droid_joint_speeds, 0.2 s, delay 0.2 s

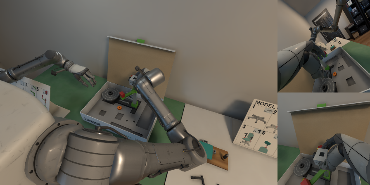R joints 32 42 -36 119 41 -60 75, 637 -96 1100, -1 65 -76, 100 0 -1, 46, tips 13 19 134, 26 81 135, 7 82 135, -11 47 60. L joints 22 54 -23 116 111 -59 -53, 513 159 1063, 2 -50 -87, -3 87 -50, 50, tips 13 -18 134, 25 -84 135, 7 -84 135, -11 -43 72. Torso joints 874. Base. Camera 19 -368 1678, 65 26 -72, 39 -92 2

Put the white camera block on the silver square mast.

[-0.03, -0.02, -0.02, -0.03, -0.03, 0.04, -0.02, 0.70, 0.005, 0.000, 0.000, 0.000, 0.000, 0.000, 0.000, 0.000, 0.000, 0.000, 0.000, 0.000, 0.00, 0.00, 0.00, 0.00, 0.00, 0.00, 0.00, 0.52, 0.000, 0.000, 0.000, 0.000, 0.000, 0.000, 0.000, 0.000, 0.000, 0.000, 0.000, 0.000, 0.000, 0.000, 0.000, 0.00]
